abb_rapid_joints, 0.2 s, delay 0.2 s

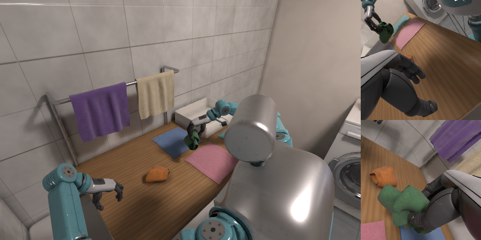R joints 84 70 -57 124 87 -54 7, 511 -198 173, 18 20 -96, 66 70 27, 15, tips 16 30 124, 21 59 125, 4 59 125. L joints 84 53 -46 80 110 -105 -69, 517 318 143, 0 1 -100, 18 98 1, 50, tips 15 -14 124, 21 -79 126, 4 -79 125. Torso joints 186. Base. Camera 30 456 762, 57 -64 -51, -75 -66 -1
T_ROB_R: MoveAbsJ [84.4,69.5,-56.7,123.5,87.3,-53.7,6.9], vmax, fine, tool0;
T_ROB_R: g_MoveTo 14.8;
T_ROB_R: Set_thumb [16.4,29.6,124.3];
T_ROB_R: Set_index [20.7,59.2,125.5];
T_ROB_R: Set_middle [3.9,59.4,125.5];
T_ROB_L: MoveAbsJ [83.5,53.3,-45.7,79.9,109.6,-105.0,-69.1], vmax, fine, tool0;
T_ROB_L: g_MoveTo 50.0;
T_ROB_L: Set_thumb [14.9,-14.2,124.3];
T_ROB_L: Set_index [21.4,-79.3,125.5];
T_ROB_L: Set_middle [3.7,-79.0,125.3];
Set_torso [185.9];
Set_base [0.0,0.0,0.0];

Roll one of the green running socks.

T_ROB_R: MoveAbsJ [82.1,61.1,-58.9,125.7,89.4,-51.5,-0.7], vmax, fine, tool0;
T_ROB_R: g_MoveTo 0.0;
T_ROB_R: Set_thumb [15.6,36.0,122.9];
T_ROB_R: Set_index [20.5,55.3,124.1];
T_ROB_R: Set_middle [4.0,56.7,124.5];
T_ROB_L: MoveAbsJ [83.6,53.3,-45.7,80.0,109.7,-105.1,-69.0], vmax, fine, tool0;
T_ROB_L: g_MoveTo 50.4;
T_ROB_L: Set_thumb [14.8,-13.9,124.3];
T_ROB_L: Set_index [21.3,-80.1,124.9];
